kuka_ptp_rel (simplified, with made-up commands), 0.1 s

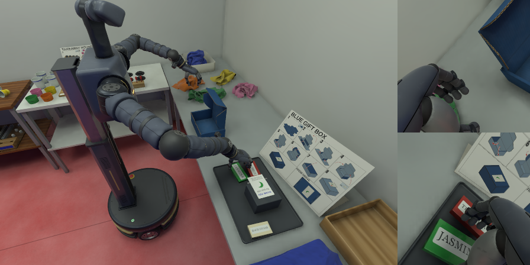R joints 82 59 -119 90 47 -27 59, 576 -353 52, -1 0 -100, 100 9 -1, 74, tips 15 2 124, 21 91 126, 4 91 125, -13 92 121, -27 90 109. L joints 79 75 -90 124 55 -47 42, 500 257 220, 9 -5 -99, -94 34 -10, 45, tips 15 -17 124, 21 -77 126, 4 -77 126, -12 -78 122, -27 -80 109. Torso joints 743. Base. Camera 216 -945 867, 19 73 -66, 96 -27 -2

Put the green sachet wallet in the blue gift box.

R: PTP_REL {A1 -1.68, A2 -0.74, A3 0.55, A4 -1.41, A5 -1.22, A6 0.86, A7 0.90}
R: GRIP(72.7)
R: SET_thumb({thumb_x 0.0, thumb_y 1.6, thumb_z 0.1})
R: SET_index({index_x 0.0, index_y -1.5, index_z 0.1})
R: SET_middle({middle_x 0.0, middle_y -1.5, middle_z 0.0})
R: SET_ring({ring_x -0.2, ring_y -1.7, ring_z -0.5})
R: SET_little({little_x 0.0, little_y -2.7, little_z 0.5})
L: PTP_REL {A1 0.00, A2 -0.10, A3 -0.01, A4 -0.09, A5 0.01, A6 -0.03, A7 0.00}
